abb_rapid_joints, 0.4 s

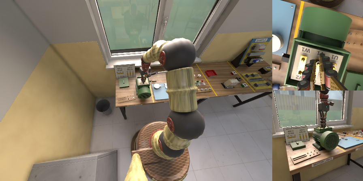R joints -4 16 29 90 1 45 -13, 600 43 204, -1 1 -100, -30 96 1, 6. Torso joints 254. Camera 46 184 950, 51 -6 -86, -11 -99 0
MoveAbsJ [-4.1,15.7,29.4,90.2,0.5,44.9,-13.5], vmax, fine, tool0;
g_MoveTo 6.1;
Set_torso [254.4];

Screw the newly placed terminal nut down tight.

MoveAbsJ [-4.2,15.4,29.6,90.5,0.1,44.4,42.4], vmax, fine, tool0;
g_MoveTo 0.3;
